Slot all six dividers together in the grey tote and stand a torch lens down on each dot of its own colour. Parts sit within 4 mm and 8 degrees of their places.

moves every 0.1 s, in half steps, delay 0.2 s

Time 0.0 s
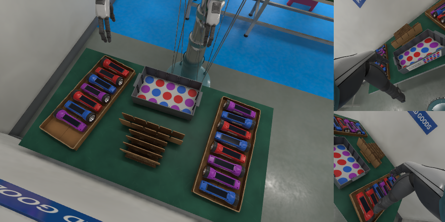C568 R444634396500600500490500400096t515488623i521606624m504606625e432544478 L550644402500600500510500600096t515512623i521394624m504394625e621599452

hold
Lm500502500
Li498500500m500519499
Li496500500m500544485
Li495500500m501555462
Lm502540457
Li498500500m502517469
Lm501504487
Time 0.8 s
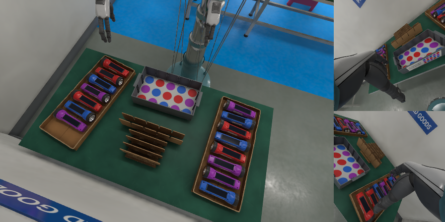C568 R444634396500600500490500400096t515488623i521606624m504606625e432544478 L550644402500600500510500600073t515512623i516395624m505452591e621599452

Lm500501494
Li500501500m500500496
R513494488t500506501i500494501m500494500 L516494493t500494501i500506501
R534486473498500500500t500511501i500489501m500488500 L538482484t500489501i500511501
R557478455496500501500t500511501i500488501m500488500 L563470473t500488501i500514501m500500499
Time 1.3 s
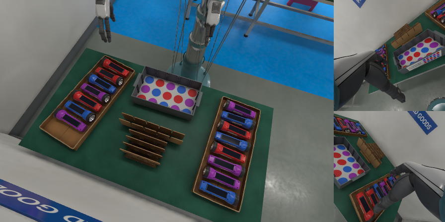C568 R445634396500600500490500400096t515489624i521604625m504605625e432545478 L551643401500600500510500600069t515511623i516398624m506456575e622599452

R574472442494500501500t500512500i500488500m500488500 L584462463t500487500i500514500
R581466435494500501500t500512500i500489500m500488500 L593458458t500488500i500513500e578488480
R584466434494500501500t500512500i500490500m500488500 L593456458500502500500t500487500i500512500
R584468432494500501500t500512500i500489500m500488500 L593456458t500488500i500505500
R584468432494500501500t500511500i500489500m500488500 L593456458t500496500i500505500
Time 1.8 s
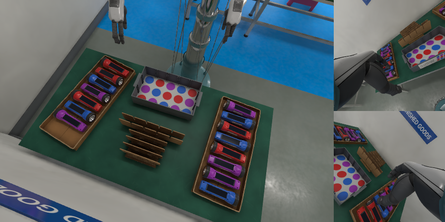C568 R464627381499600495490495401061t515509624i521584626m504584625e438560472 L572633392500600500511500599038t515491624i516419625m506456574e640597449

R584466434494498501500t500510500i500488500m500488500 L593458458t500497500
R584466434492500500500t500509500i500487500m500488500 L593458458t500498500
R582468434492500500500t500510500i500488500m500488500 L595456459t500495500i500505500m500500499e578458480
R582468434494500501500t500510500i500493500m500494500 L595456459t500499500i499500500m500501500
R584466434494500501500t500503500m500499500 L593456458500502500500t500496500i500504500m500500499
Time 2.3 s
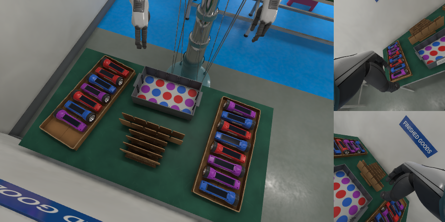C568 R486618363499599489490489401026t515524625i521565626m504566626e452575456 L597622381500600500511500599028t515483624i516425625m506456574e660588444

R584466434494500501500t501507498i500493498m500496499 L593456458t500501500i500498500m500500501
R581468435494500501500t500502500i500498500m500498500 L595456459i500498500
R581468435494500501500t500503499i500497499m500498499e564500428 L595458459
R584468434492500500500t500509498i500495498m500497499 L593458458
R584466434492498500500t500501500i500501500m500499500 L593456458
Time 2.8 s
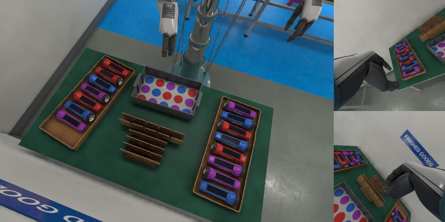C568 R508609345498599484491484402014t515532624i521559625m504561625e469580435 L621610370500600500512500599028t515483624i515424625m506457575e679573443

R584468434494498501500t500504499i500499500m500498500 L595456459
R582466434494500501500t500496502i500505502m500502501 L595458459500502498500
R583466436492500500500i500503501 L593458458
R583468436492500500500 L593456458
R582468434494500499500t500499500 L581460464
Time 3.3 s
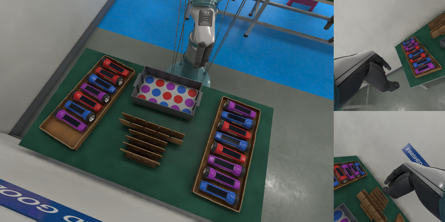C568 R530600327498598478491478403012t515533624i521560625m504561625e490575418 L646599359500600500513500599028t515483624i515424625m506457575e691556443

R584468434494500499500e576442449 L565470473
R573470444494500501500e561434454 L541482482
R557476455494500501500e543436462 L516492493500500500500
R533486470e525454477
R511494488
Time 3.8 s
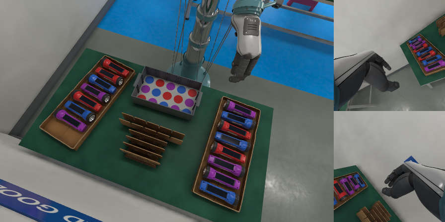C568 R550593311497596473491473404014t515532624i521561626m504561625e508560405 L661592353500600500513500599028t515483624i515424625m506457575e694548443

hold
hold
hold
B501499498
B504494488
